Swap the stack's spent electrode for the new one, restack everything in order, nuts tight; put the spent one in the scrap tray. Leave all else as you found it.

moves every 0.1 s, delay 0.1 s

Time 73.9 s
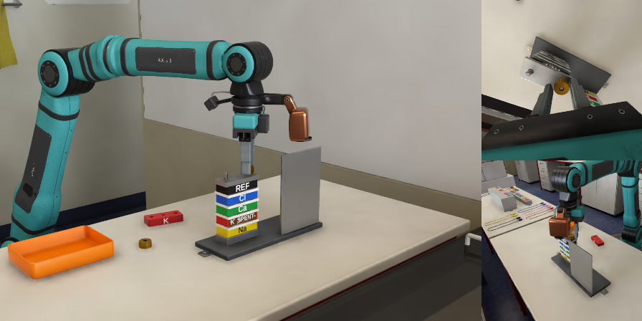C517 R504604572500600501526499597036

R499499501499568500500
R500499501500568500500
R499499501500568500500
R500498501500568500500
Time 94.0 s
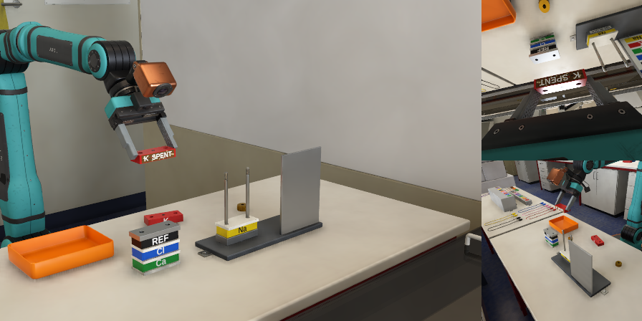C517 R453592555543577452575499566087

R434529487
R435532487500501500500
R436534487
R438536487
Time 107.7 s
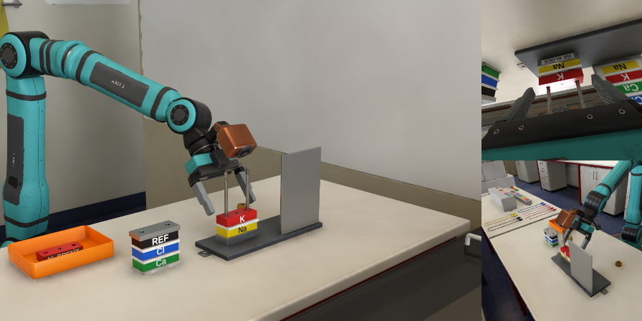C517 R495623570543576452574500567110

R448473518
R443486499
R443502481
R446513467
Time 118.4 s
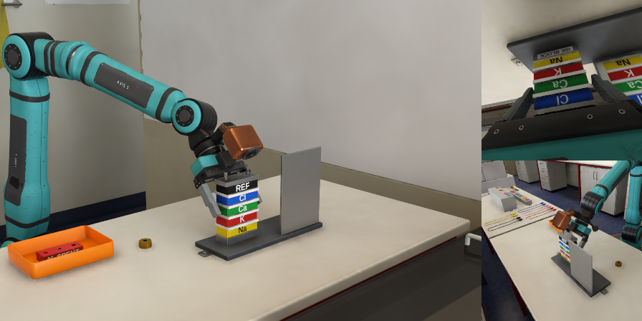C517 R499624566543577452574500567110

R463467534502500501500
R452469533505500504500
R446482522510500508500
R444499506514500513500
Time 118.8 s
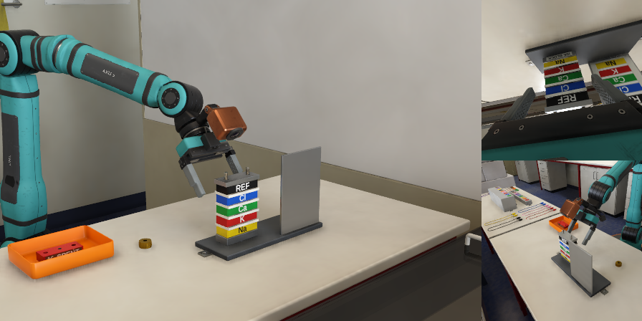C517 R489615575542578453574500567110

R447515492517500516493
R450526482519500517500
R453531477519501517488
R454533475519501517500
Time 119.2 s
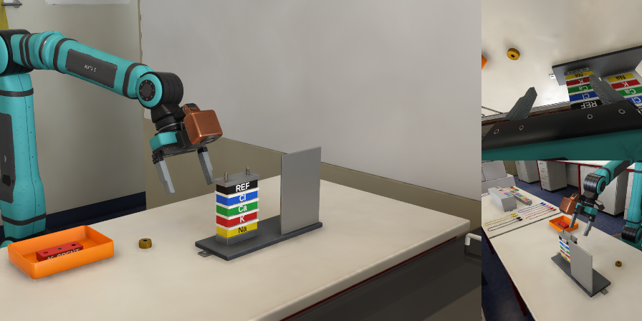C517 R471617575529590468574500567103

R455532475519501517488
R456532475519500517500
R461527478517500515471
R470521483513500512500
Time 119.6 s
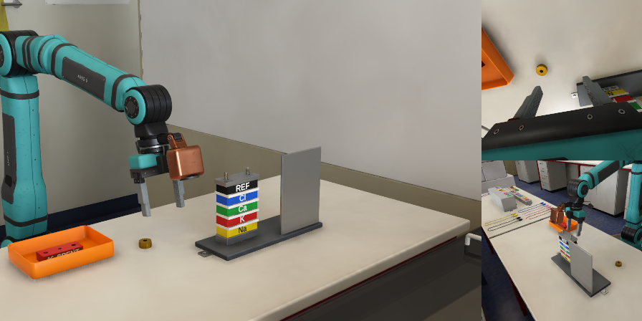C517 R456628567512599488575499566079

R480513489508500508500
hold
hold
hold
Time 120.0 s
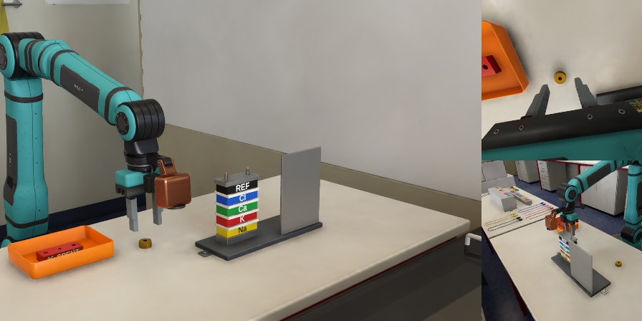C517 R449634562501600500575499566050

hold
R499509501
R499518501
R499527501
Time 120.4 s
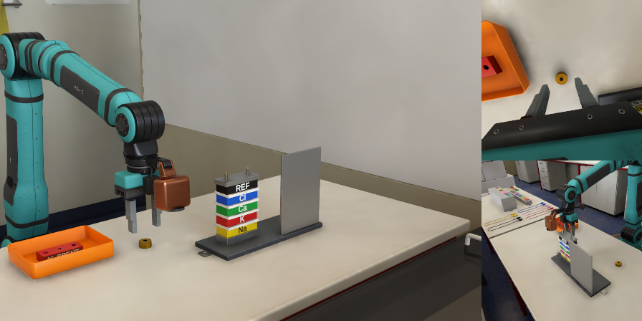C517 R448635562500600500575500566050

R500527501
R500519501
R500510501
hold
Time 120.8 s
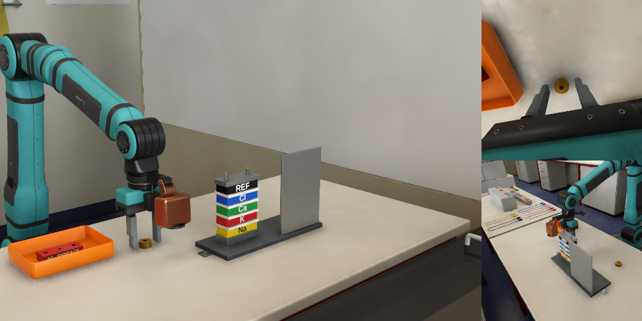C517 R448644562500600500575500566050

hold
hold
R499498501500500500460
R499498501500500500460
R499498501500500500460
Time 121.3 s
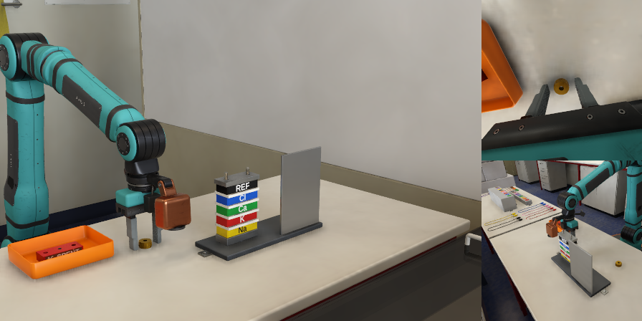C517 R448644562500600500575500566039

R500499501500500500472
R500497501
R500490501
R500478501500499500500
R503459501500493500500
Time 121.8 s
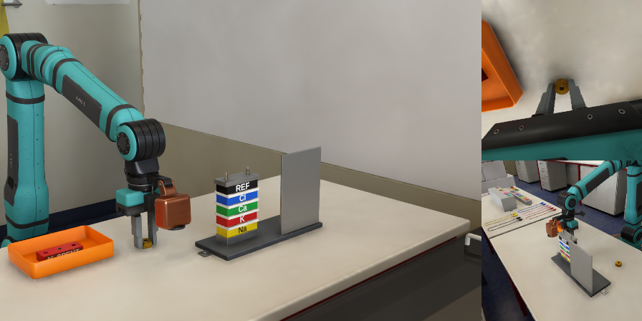C517 R448643562500600500575500566026

R507443501500485500500
R514433501500470500500
R522432500500455500500
R528438500500442500500
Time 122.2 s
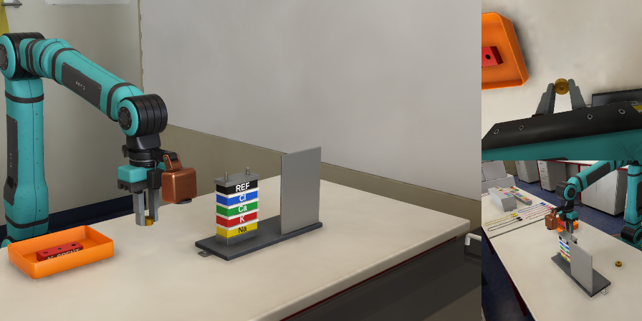C517 R450628562500600500564500576026

R533446500500434500500
R534455500500431500500
R535462500500429500500
R535469501500429500500
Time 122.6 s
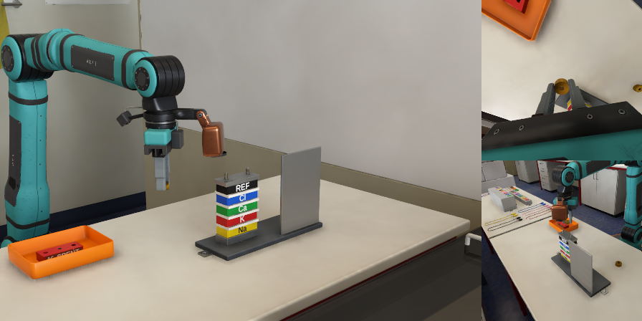C517 R460609562500600500500500600026

R534473501500429500500
R534477501501429500500
R534481500501429500500
R535485500501428500500
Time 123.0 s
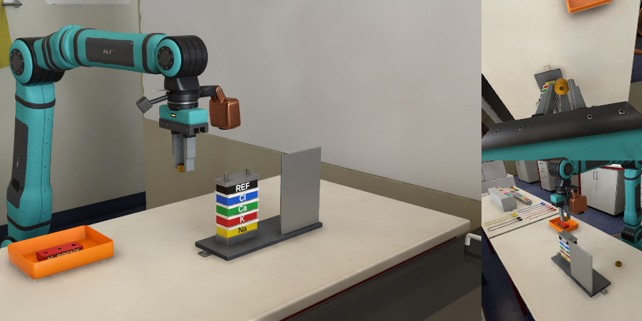C517 R472600562500600500427500569026

R535488500500428500500
R535490500500428500500
R533494500500431499500
R529503501500440500500
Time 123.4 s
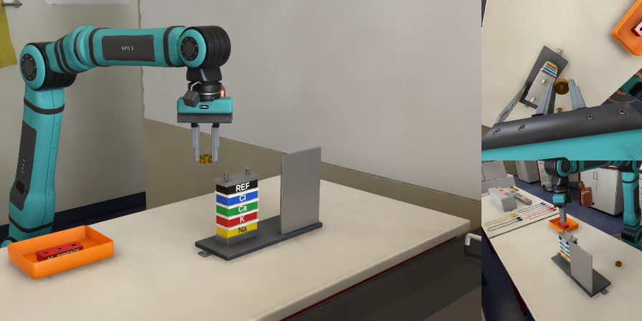C517 R483596561500600500400500493026

R523512501500453500500
R514514501499471500500
R506511501
R501505501
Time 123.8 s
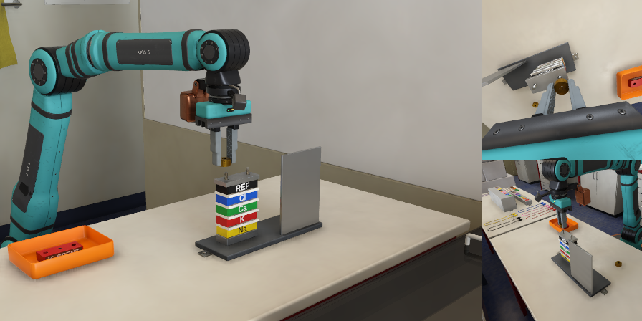C517 R492598561500600500421500439026

hold
hold
hold
R499500501
R499502501
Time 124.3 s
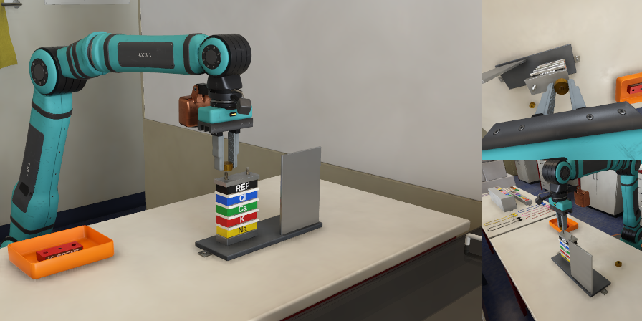C517 R492600561500600500423500436026

R499503501
R500504501
R500504501
R499505501
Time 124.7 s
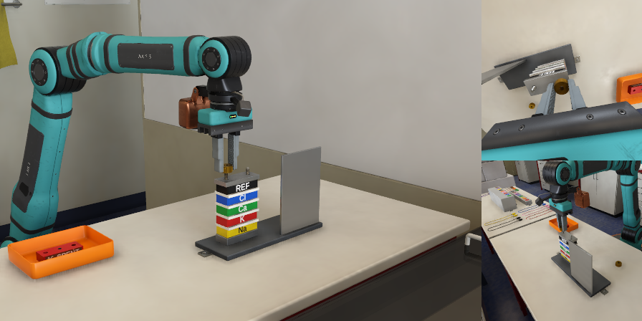C517 R492601561500600500423500436026

R499503501
hold
hold
hold
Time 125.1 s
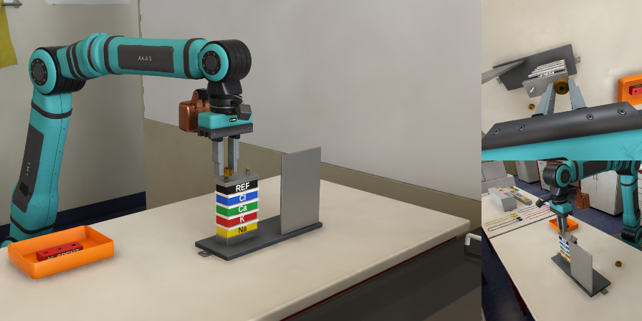C517 R492603561500600500423500436026

R500501501
R499504501
R499505501
R499504501500503500500
R500501501500523500500
